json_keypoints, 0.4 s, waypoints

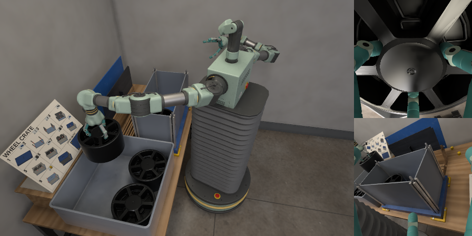R 333 -410 1125, 70 70 -13, 27 -44 -86, 142, tips 0 -82 146, 71 41 146, -71 41 146. L 523 575 1003, 0 0 -100, 30 -95 0, 80, tips 0 47 146, 43 -25 146, -42 -24 147. Base. Camera -289 1094 1892, 38 -63 -68, -86 -50 -3
{"right": {"points": [249.4, -494.4, 1141.3, 311.1, -374.8, 1194.7, 355.4, -445.4, 1055.7], "thumb": [0.0, -81.7, 146.4], "index": [71.4, 41.4, 146.4], "middle": [-71.1, 40.8, 146.2]}, "left": {"points": [523.1, 575.3, 1123.2, 538.4, 527.3, 1003.3, 508.2, 623.0, 1003.1], "thumb": [0.0, 46.5, 146.2], "index": [43.0, -24.7, 146.5], "middle": [-42.3, -23.7, 146.6]}, "base": [0.0, 0.0, 0.000]}

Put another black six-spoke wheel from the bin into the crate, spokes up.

{"right": {"points": [248.7, -495.0, 1141.3, 310.5, -375.4, 1194.7, 354.7, -445.9, 1055.6], "thumb": [0.0, -82.5, 146.9], "index": [71.3, 41.3, 146.5], "middle": [-71.1, 40.7, 146.3]}, "left": {"points": [522.1, 534.8, 1236.3, 533.9, 493.2, 1116.5, 510.3, 575.6, 1116.2], "thumb": [0.0, 14.0, 136.5], "index": [0.4, -1.2, 128.6], "middle": [0.7, -2.8, 128.6]}, "base": [0.1, -0.2, 0.000]}
